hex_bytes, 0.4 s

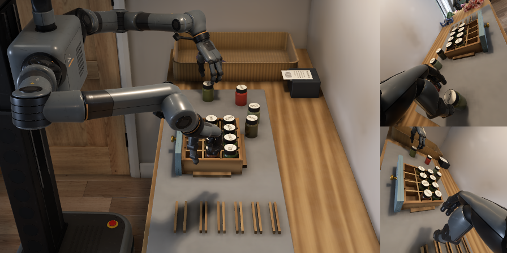R 25 871 1189, 1 100 1, 72 -1 69, 48, tips 17 14 124, 26 79 124, 6 79 125, -13 40 67. L 54 922 1760, 0 100 0, -62 1 79, 52, tips 17 -13 123, 27 -81 125, 6 -81 125, -13 -40 67. Camera 1034, -1 55 84, 100 2 0

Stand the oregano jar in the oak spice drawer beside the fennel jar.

5954927028017F27FF7EC8008008008008008008008008008008008008008028008008007FF74B800800800800800800800800800800800800
